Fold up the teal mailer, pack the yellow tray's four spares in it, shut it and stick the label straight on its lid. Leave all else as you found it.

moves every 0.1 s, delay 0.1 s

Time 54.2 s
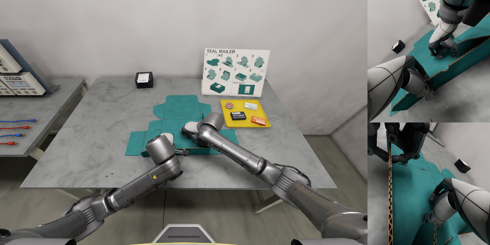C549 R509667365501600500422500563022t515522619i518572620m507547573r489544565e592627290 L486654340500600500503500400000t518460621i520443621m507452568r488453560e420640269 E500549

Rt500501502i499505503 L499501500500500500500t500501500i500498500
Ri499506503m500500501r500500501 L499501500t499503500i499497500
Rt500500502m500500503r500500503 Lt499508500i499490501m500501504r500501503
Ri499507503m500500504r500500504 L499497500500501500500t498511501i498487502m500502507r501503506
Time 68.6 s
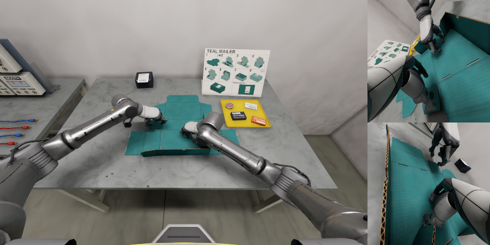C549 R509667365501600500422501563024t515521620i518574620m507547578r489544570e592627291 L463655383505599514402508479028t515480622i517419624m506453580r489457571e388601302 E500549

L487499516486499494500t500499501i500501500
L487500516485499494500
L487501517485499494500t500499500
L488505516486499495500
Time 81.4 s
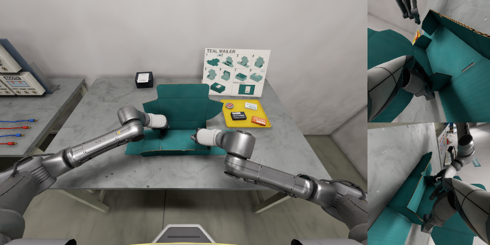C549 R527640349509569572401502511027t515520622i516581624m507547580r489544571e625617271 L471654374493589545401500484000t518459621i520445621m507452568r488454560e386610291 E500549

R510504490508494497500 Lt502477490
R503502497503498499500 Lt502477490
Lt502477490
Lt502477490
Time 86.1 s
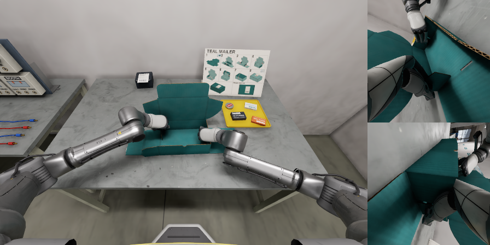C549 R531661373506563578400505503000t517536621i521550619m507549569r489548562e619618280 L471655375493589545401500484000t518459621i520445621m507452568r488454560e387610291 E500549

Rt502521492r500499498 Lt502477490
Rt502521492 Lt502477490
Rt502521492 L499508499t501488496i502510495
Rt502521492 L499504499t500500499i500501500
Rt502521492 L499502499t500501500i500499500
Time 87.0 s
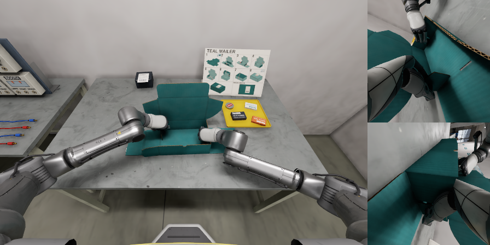C549 R531661373506563578400505503000t517536621i521550619m507549568r489547560e619617279 L471656374493589545401500484000t518460621i520442622m507451568r488454560e387610291 E500549

Rt502521492 Lt499509501i498488501m500501506r500502505
Rt502521492 L499492499497501497500t498511501i497483501m500502508r501501506
Rt502521492 L497477497492503493500t498512500i498486501m500502508r501501506
Rt502521492 L494467493488505490500t498512500i499489501m500500506r501501506
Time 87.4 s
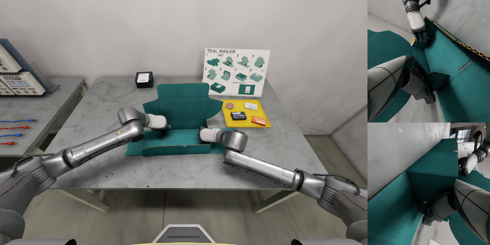C549 R531661373506563578400505503000t517536621i521550619m507549568r489547560e619617279 L471653374496591542401502485013t516470622i518428623m507453575r489455565e384606292 E500549

Rt502521492 L492466488486506488500
Rt502521492 L488474477486506488500t499504500m500499502r500501503
Rt502521492 L483486464488505489500
Rt502521492 L479495454489505490500m500500501
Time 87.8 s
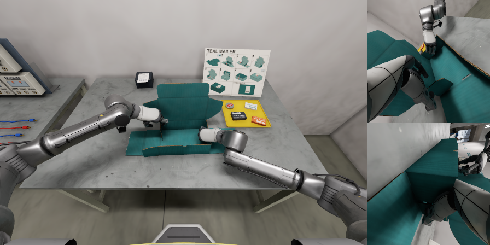C549 R531661372506563578400505503000t517536621i521550619m507549568r489547560e619617279 L467641365514596525402516492027t515479622i517420624m507453579r490457571e373594289 E500549

Rt502521492 L477499450489505491500
Rt502521492 L477500451490505491500
Rt502521492 L478501451490505491500
Rt502521492 L482511459491504492500
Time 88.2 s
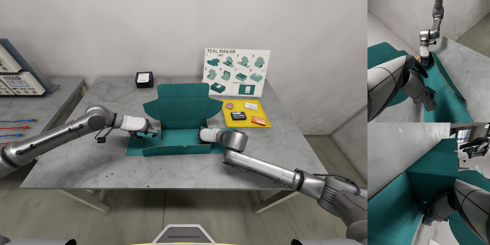C549 R532661373506563578400505503000t517536621i521550619m507549568r489547560e619617279 L458641344528596511404528495027t515479622i517420624m507453580r489457571e362589274 E500549

Rt502521492 L488529473493503495500
Rt502521492 L492539493495502497500
Rt502521492 L492536515e513518509
Rt502521492 L495523529
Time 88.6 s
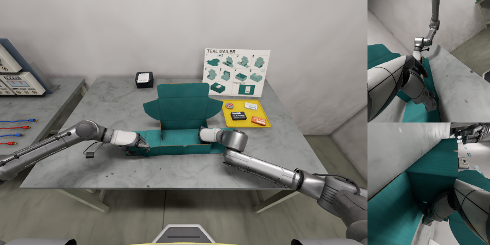C549 R532661373506563578400505503000t517536621i521550619m507549568r489547560e619617279 L453653336535594502406535496027t515479622i517420624m507453580r489457571e363595270 E500549

Rt502521492 L502510533
Rt502521492 L510502531i499499500
Rt502521492 L518500528
Rt502521492 L525499523
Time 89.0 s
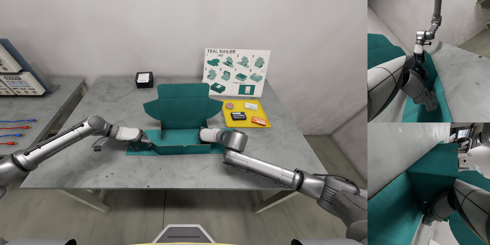C549 R532661373506563578400505503000t517536621i521550619m507549568r489547560e619618279 L454657349535594501406535496027t515479622i517420624m507453580r489457571e370599280 E500549

Rt502521492 L530499516
Rt502521492 L533499507
Rt502521492 L535499498
Rt502521492 L533500489i499498500
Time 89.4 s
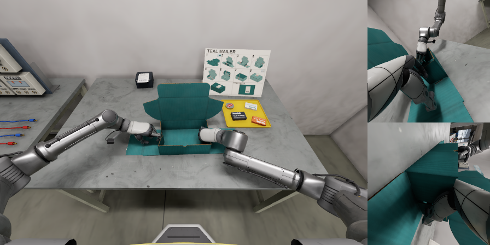C549 R532661373506563578400505503000t517536621i521550619m507549568r489547560e619618279 L467657354535594501406535496027t515479622i517420624m507453580r489457571e377603287 E500549

Rt502521492 L529500482
Rt502521492 L521500479e499502497
Rt502521492 L513500481
Rt502521492 L507500487
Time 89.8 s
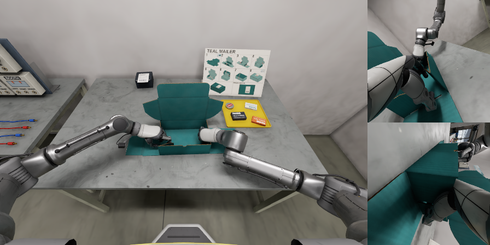C549 R531661373506563578400505503000t517536621i521550619m507549568r489547560e619618279 L477657347534594501406534496027t515479622i516419624m507453580r489457571e377604286 E500549

Rt502521492
Rt502521492
Rt502521492 L501500499
Rt502521492
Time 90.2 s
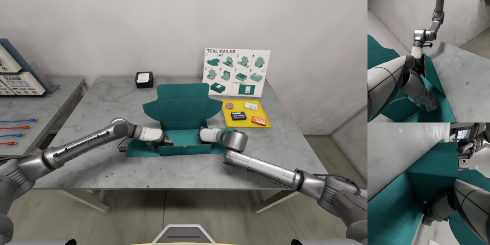C549 R531661372505563578400505503000t517536621i521550619m507549568r489547560e619617279 L478657345535594501406535495027t515479622i517419623m507453580r489457571e377604285 E500549

Rt502521492
Rt502521492
Rt502521492
Rt502521492
Rt502521492 Li500500499
Rt502521492
Rt502521492
Rt502521492 L494498508
Rt502521492 L480494522
Rt502521492 L469485527i499501501
Rt502521492 L465475520i500501501
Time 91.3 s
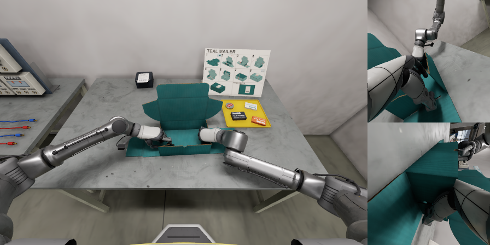C549 R531661373505563578400505503000t517536621i521550619m507549568r489547560e619617279 L473655351534594501406534496027t515479622i517419623m507453580r489457571e376601287 E500549

Rt502521492 L463473512498501502500
Rt502521492 L462479508495502504500
Rt502521492 L459492508491502507500
Rt502521492 L457505511488503509500
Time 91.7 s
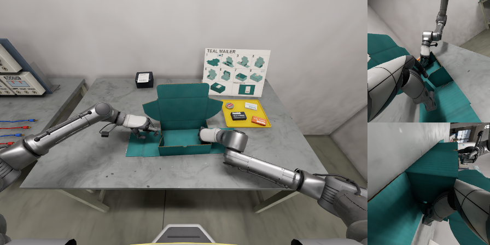C549 R531661373505563578400505503000t517536621i521550619m507549568r489547560e619617279 L456646356531595497405531496027t515479622i517420624m507453580r489457571e371592288 E500549

Rt502521492 L456515512487503510500
Rt502521492 L456519512487503510500
Rt502521492 L462527509489503509500e513498519
Rt502521492 L474538506493502506500e516507514
